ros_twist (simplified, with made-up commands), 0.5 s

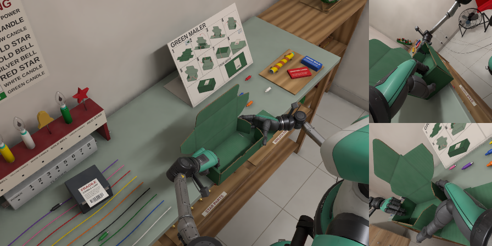R 453 -281 51, 24 97 -9, 97 -24 -2, 96, tips 15 -29 113, 21 123 113, 4 120 116, -12 120 114, -27 111 98. L 502 -59 51, 5 -29 -96, 35 90 -25, 5, tips 16 -36 123, 24 -56 125, 6 -55 125, -10 -43 56, -22 -42 51. Base. Camera 221 587 1142, 33 -55 -76, -86 -51 0

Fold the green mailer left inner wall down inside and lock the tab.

right_twist: {linear: {x: 0.000, y: 0.000, z: 0.000}, angular: {x: 0.00, y: 0.00, z: 0.00}}
right_gripper: {position: 0.096}
right_thumb: {thumb_x: 0.000, thumb_y: 0.000, thumb_z: 0.000}
right_index: {index_x: 0.000, index_y: 0.000, index_z: 0.000}
right_middle: {middle_x: 0.000, middle_y: 0.000, middle_z: 0.000}
right_ring: {ring_x: 0.000, ring_y: 0.000, ring_z: 0.000}
right_little: {little_x: 0.000, little_y: 0.000, little_z: 0.000}
left_twist: {linear: {x: -0.001, y: -0.001, z: -0.014}, angular: {x: 0.00, y: 0.00, z: 0.00}}
left_gripper: {position: 0.000}
left_thumb: {thumb_x: 0.004, thumb_y: 0.002, thumb_z: -0.001}
left_index: {index_x: -0.001, index_y: -0.002, index_z: 0.001}
left_middle: {middle_x: 0.000, middle_y: -0.006, middle_z: 0.004}
left_ring: {ring_x: 0.000, ring_y: 0.000, ring_z: 0.000}
left_little: {little_x: 0.000, little_y: 0.000, little_z: 0.000}
cmd_vel: {linear: {x: 0.000, y: 0.000}, angular: {z: 0.000}}
